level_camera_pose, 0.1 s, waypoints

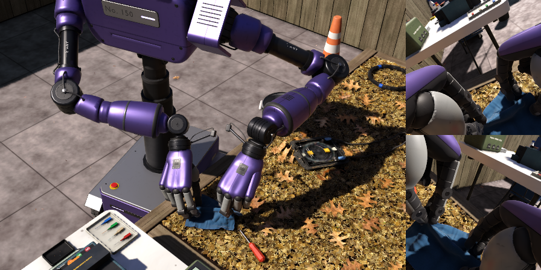R -33 1487 1362, 28 95 -12, -27 -4 -96, 42, tips 26 48 218, 41 116 220, 11 116 218, -18 70 116, -37 69 104. L 92 1431 1309, -8 100 4, 50 0 87, 0, tips 26 -71 215, 41 -85 219, 11 -92 217, -18 -75 98, -39 -73 89. Camera 2066, 0 63 77, 100 0 0
R492872591528595488473496404042t500500500i500500500m500500500r500500500l500500500 L523858577492600504550500587000t500500500i500500500m500500500r500500500l500500500

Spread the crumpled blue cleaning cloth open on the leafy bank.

R492873591528595488473496404038t500504500i500495500m500498502 L523858577492600504549500587000t502494498i499505498m500501500l501500500
